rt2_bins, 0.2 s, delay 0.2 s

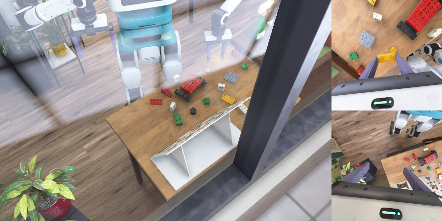R 377 -227 372, 0 0 -100, 0 100 0, 128. L 240 333 92, 0 0 -100, -10 -100 0, 63. Base. Camera 1348 -73 1215, -59 6 -81, 17 98 -5

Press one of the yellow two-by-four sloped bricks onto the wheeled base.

0 128 128 128 128 128 128 0 148 98 123 128 128 72 150 128 128 128
